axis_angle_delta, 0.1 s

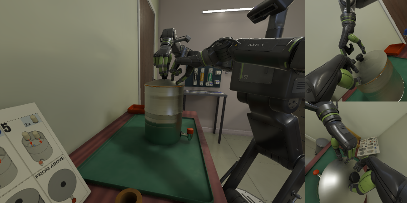R 513 -133 343, 0 0 -100, 61 80 0, 46, tips 15 16 125, 24 77 125, 6 78 125, -10 40 66, -22 39 59. L 491 -62 314, 32 -39 -86, -56 66 -50, 5, tips 15 -32 124, 16 -60 125, 6 -44 75, -10 -40 66, -22 -39 60. Base. Camera 766 503 359, -28 -93 -23, -96 28 1

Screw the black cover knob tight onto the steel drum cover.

right position: 0.1 0.1 0.0; rotation: 0.00 0.00 1.00 16.0; gripper: 3.8; thumb: 0.0 0.7 0.0; index: 0.0 -0.6 0.1; middle: 0.0 -0.6 0.1; ring: 0.0 0.0 -0.1; little: 0.0 0.0 0.1
left position: 0.0 0.0 -0.1; rotation: 0.76 0.05 0.65 0.1; gripper: 0.7; thumb: 0.0 0.2 0.1; index: 0.0 0.0 0.0; middle: 0.0 0.0 0.0; ring: 0.0 0.0 0.0; little: 0.0 0.0 0.0
base: 0.0 0.0 0.0
